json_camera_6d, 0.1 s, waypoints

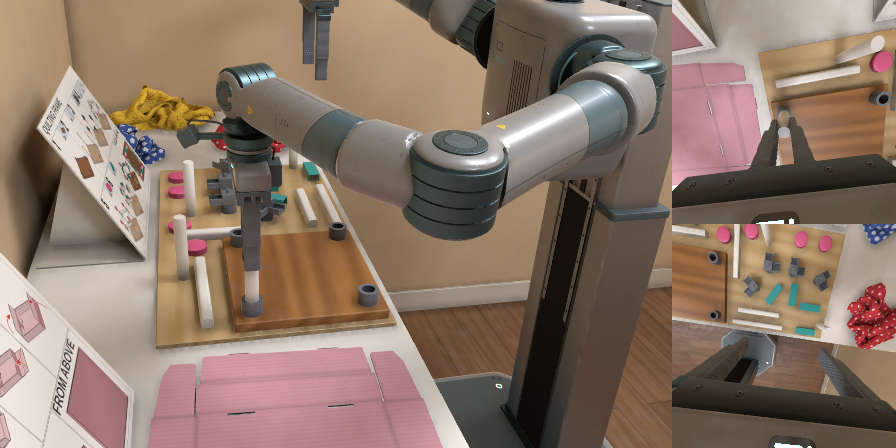R -45 -333 1428, -4 89 45, -22 -44 87, 128. L -129 52 1034, -4 89 45, -20 -45 87, 20. Base. Camera 640, 4 -89 -45
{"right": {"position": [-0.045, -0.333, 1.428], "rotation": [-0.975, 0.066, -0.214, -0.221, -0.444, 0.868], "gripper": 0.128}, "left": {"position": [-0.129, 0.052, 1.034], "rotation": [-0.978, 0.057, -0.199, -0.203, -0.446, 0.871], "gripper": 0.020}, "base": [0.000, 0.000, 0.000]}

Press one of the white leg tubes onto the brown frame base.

{"right": {"position": [-0.046, -0.333, 1.429], "rotation": [-0.975, 0.065, -0.214, -0.220, -0.445, 0.868], "gripper": 0.128}, "left": {"position": [-0.130, 0.051, 1.033], "rotation": [-0.980, 0.052, -0.192, -0.195, -0.449, 0.872], "gripper": 0.032}, "base": [0.000, 0.000, 0.001]}
